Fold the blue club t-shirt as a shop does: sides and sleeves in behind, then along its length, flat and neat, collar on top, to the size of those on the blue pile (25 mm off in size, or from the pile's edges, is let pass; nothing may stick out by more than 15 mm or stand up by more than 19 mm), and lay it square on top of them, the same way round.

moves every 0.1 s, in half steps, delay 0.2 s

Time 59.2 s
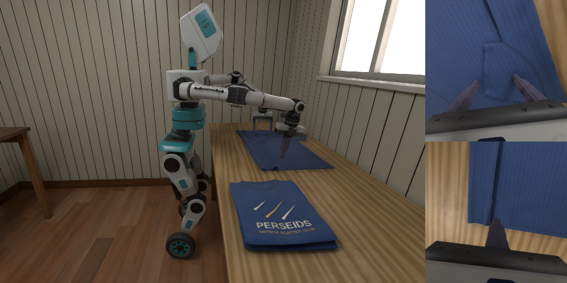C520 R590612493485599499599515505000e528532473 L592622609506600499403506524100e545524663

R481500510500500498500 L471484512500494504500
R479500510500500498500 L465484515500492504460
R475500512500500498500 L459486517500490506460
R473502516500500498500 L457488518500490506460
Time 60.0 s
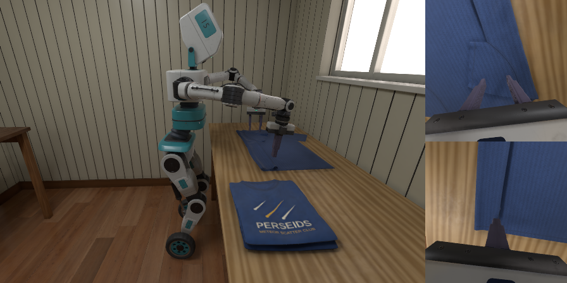C520 R581612498489599499599511505000e522530465 L578616616500600500401500512060e540518673

R471512516 L455508520501488508460e486500523
R473516514502500498500 L457510520500490506470
R477518512502500498500 L463514517500490506500
R481520510 L469516513500492506500
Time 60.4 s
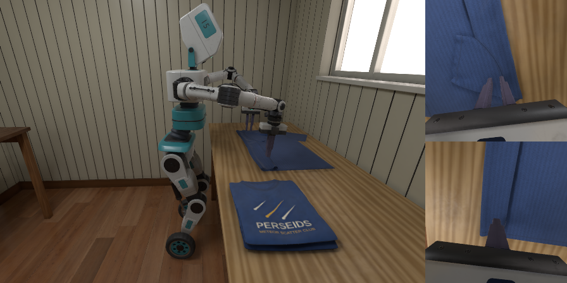C520 R575614501492600499600508505000e518530461 L569615620496600500400496504021e536517679

R483522509500500498500 L473520510500494504500
R487524507 L479522510500494504500
R490522505 L485520507
R492522505 L490518505500498502500
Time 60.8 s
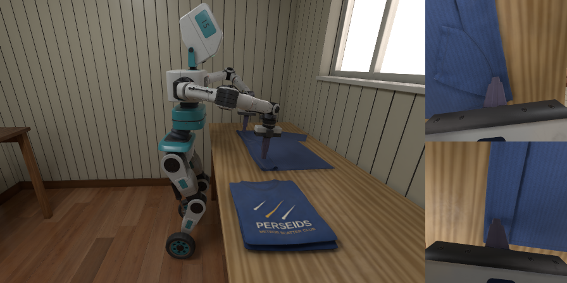C520 R569619504494600499600506505000e516532459 L560619623492600500400492497000e534518683

R496522502 L494518502
R500518500 L498516500
R500512500500500498500 L500510500
R500508500 L500506500
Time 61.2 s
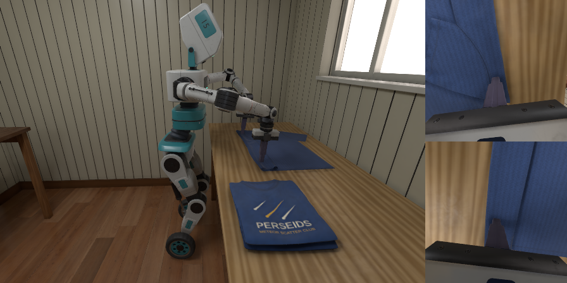C520 R568623505494600499600506505000e516534459 L558624625490599500401490495000e534520683

hold
L500504500
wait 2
R496504500 L496504500
R494504500 L494504500
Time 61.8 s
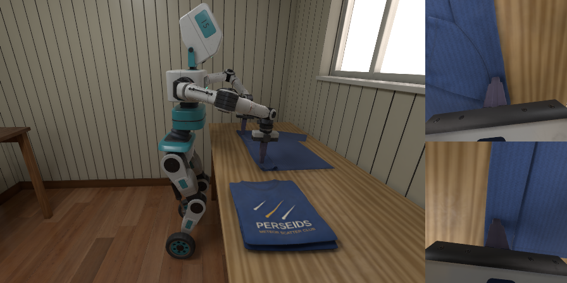C520 R568625505496600499600505505000e516534459 L558625625490600499401490495000e534521683

R488504499500500502500 L488504501500500502500
R484504499 L484504499500500504500
R480504498500500504500 L480502500
R478504498 L478502500500500504500
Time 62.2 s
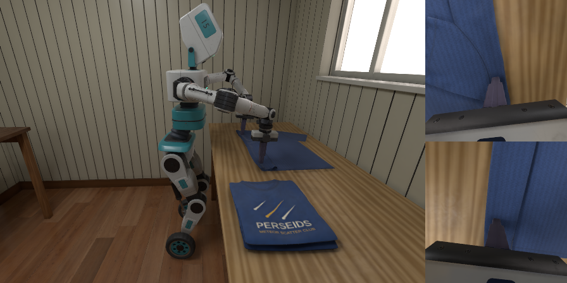C520 R567625505496600499600504505000e516534459 L557625625490600499401490495000e534521683

R476504498500500504500 L478504500500500504500
R476504498 L480504500500500506500
R478504498 L480504500
R482504499500500504500 L482504499500500504500
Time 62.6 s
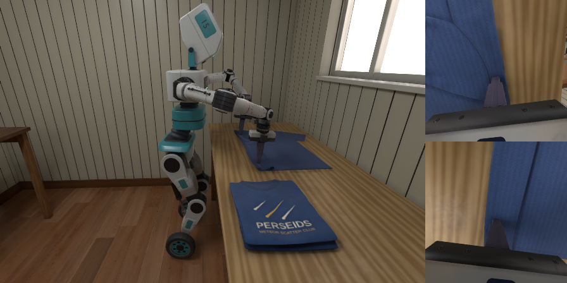C520 R563625505494600500600506505000e514534457 L553625624488599499401488495000e533521684

R486504499 L484504501
R490504499 L490504501
R492504499
hold
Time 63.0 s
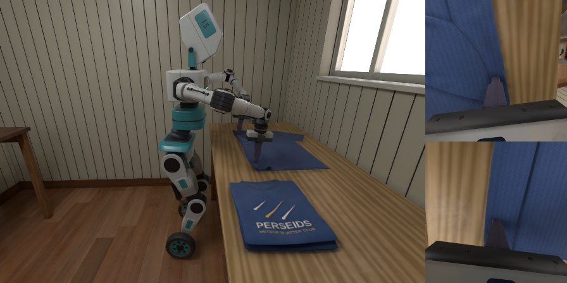C520 R560625505493600500600507505000e512534456 L550625624486599500401486495000e533521685

L496504502
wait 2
R496504498 L496504500500500502500
R494504499 L494504500
R490504499498500502500 L490504501
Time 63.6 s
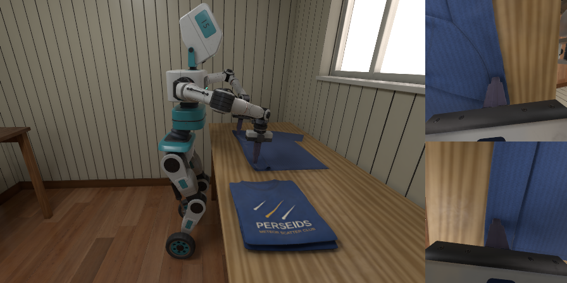C520 R559625505493600500600507505000e512534456 L549625624486599499401486495000e533521685

R488504497 L488504501500500504500
R484504497 L486504499
R482504498500500504500 L482504499500500504500
R478504498 L478502500500500504500
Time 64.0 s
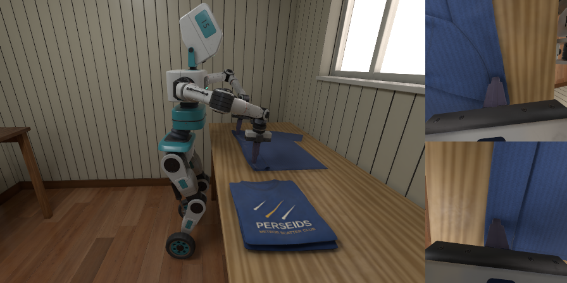C520 R558625504493600499600507505000e511534455 L548625624485599499401485495000e532521685

R476504498500500504500 L478504500499500506500
R472504498498500504500 L476504500499500506500
R470504498499500506500 L472502498500500506500
R470504498 L470504498500500506500
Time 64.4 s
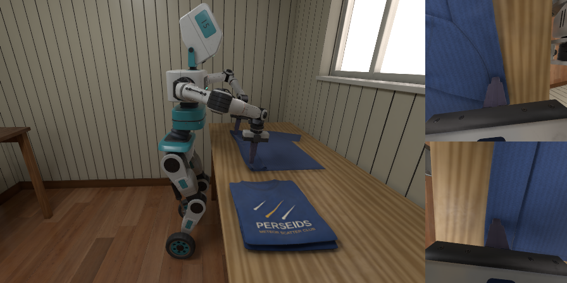C520 R553625504491600500599509505000e509534454 L544625624482598499402482495000e532522686

R468504499500500506500 L470504498500500506500
R466504497e489494493 L468502501501500508500
R464504497500500506500 L466502501501500508500
R464504497 L466504499499500506500
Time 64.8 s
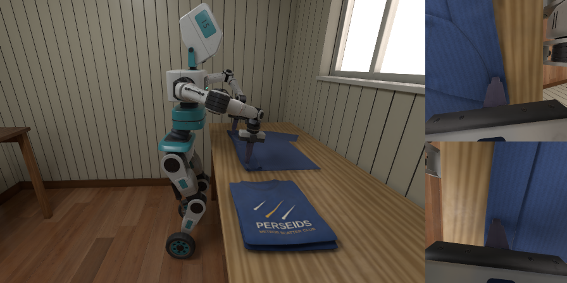C520 R547625504488599499599512505000e507534452 L538624623479598499402479495000e531522686

R462504497499500506500 L466504499499500506500e493514511
R462504497 L466502499501498508500e493526511
R462504497500500506500 L464504499501500508500
R462504497500500506500 L464502499501500508500
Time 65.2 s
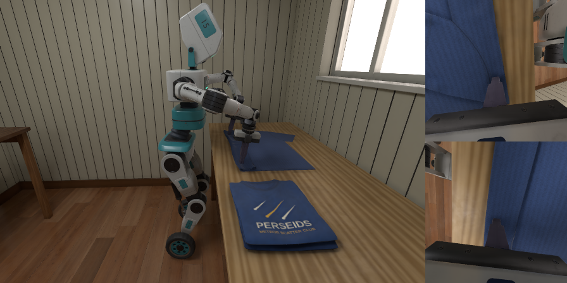C520 R540625503486599499599514505000e504533450 L531624623475597499403475495000e530523688

R462504497499500506500 L464502499501500508500
R462504497499500506500 L466504499499500506500
R464504497500500506500 L466504499499500506500
R464504497500500506500 L466502499501500508500
